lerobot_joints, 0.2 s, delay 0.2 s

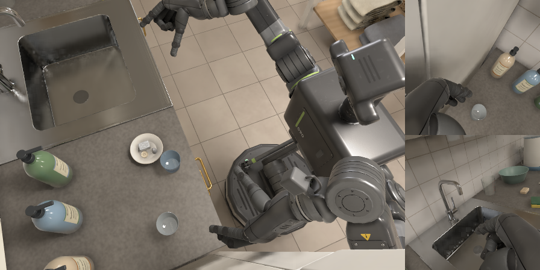R joints 151 72 -92 124 -108 102 -57, 427 -347 1240, 73 25 -64, 38 -92 8, 72, tips 15 -12 123, 16 105 124, 6 44 79, -10 40 71, -21 38 66. L joints 135 39 -69 104 95 -101 138, 434 98 1271, 34 -68 -65, -65 -67 36, 96, tips 15 12 123, 21 -106 124, 4 -106 125, -13 -107 122, -28 -104 102. Torso joints 216. Camera 517 158 1801, -15 -35 -92, -93 37 1
{"right_j1.pos": 151.2, "right_j2.pos": 72.1, "right_j3.pos": -91.8, "right_j4.pos": 124.4, "right_j5.pos": -108.2, "right_j6.pos": 101.9, "right_j7.pos": -57.1, "right_grip.pos": 75, "right_thumb_x.pos": 15.1, "right_thumb_y.pos": -12.2, "right_thumb_z.pos": 123.0, "right_index_x.pos": 15.5, "right_index_y.pos": 105.0, "right_index_z.pos": 124.0, "right_middle_x.pos": 6.0, "right_middle_y.pos": 43.8, "right_middle_z.pos": 78.5, "right_ring_x.pos": -9.8, "right_ring_y.pos": 39.7, "right_ring_z.pos": 71.2, "right_little_x.pos": -21.4, "right_little_y.pos": 37.8, "right_little_z.pos": 66.0, "left_j1.pos": 134.9, "left_j2.pos": 39.2, "left_j3.pos": -69.5, "left_j4.pos": 104.0, "left_j5.pos": 95.1, "left_j6.pos": -101.2, "left_j7.pos": 137.9, "left_grip.pos": 100, "left_thumb_x.pos": 15.0, "left_thumb_y.pos": 12.0, "left_thumb_z.pos": 123.1, "left_index_x.pos": 21.1, "left_index_y.pos": -105.6, "left_index_z.pos": 124.2, "left_middle_x.pos": 4.0, "left_middle_y.pos": -106.2, "left_middle_z.pos": 125.3, "left_ring_x.pos": -12.6, "left_ring_y.pos": -106.9, "left_ring_z.pos": 121.5, "left_little_x.pos": -28.2, "left_little_y.pos": -104.3, "left_little_z.pos": 102.2, "t1.pos": 216.3}

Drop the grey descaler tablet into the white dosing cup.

{"right_j1.pos": 149.0, "right_j2.pos": 73.4, "right_j3.pos": -92.3, "right_j4.pos": 125.3, "right_j5.pos": -108.9, "right_j6.pos": 97.6, "right_j7.pos": -59.9, "right_grip.pos": 60, "right_thumb_x.pos": 15.1, "right_thumb_y.pos": -1.3, "right_thumb_z.pos": 124.0, "right_index_x.pos": 15.5, "right_index_y.pos": 93.8, "right_index_z.pos": 125.0, "right_middle_x.pos": 5.8, "right_middle_y.pos": 42.9, "right_middle_z.pos": 75.1, "right_ring_x.pos": -9.8, "right_ring_y.pos": 39.7, "right_ring_z.pos": 66.2, "right_little_x.pos": -21.4, "right_little_y.pos": 38.8, "right_little_z.pos": 60.0, "left_j1.pos": 134.9, "left_j2.pos": 39.2, "left_j3.pos": -69.5, "left_j4.pos": 104.0, "left_j5.pos": 95.1, "left_j6.pos": -101.2, "left_j7.pos": 137.9, "left_grip.pos": 100, "left_thumb_x.pos": 15.0, "left_thumb_y.pos": 12.0, "left_thumb_z.pos": 123.1, "left_index_x.pos": 21.1, "left_index_y.pos": -105.6, "left_index_z.pos": 124.2, "left_middle_x.pos": 4.0, "left_middle_y.pos": -106.2, "left_middle_z.pos": 125.3, "left_ring_x.pos": -12.6, "left_ring_y.pos": -106.9, "left_ring_z.pos": 121.5, "left_little_x.pos": -28.2, "left_little_y.pos": -104.3, "left_little_z.pos": 102.2, "t1.pos": 216.3}
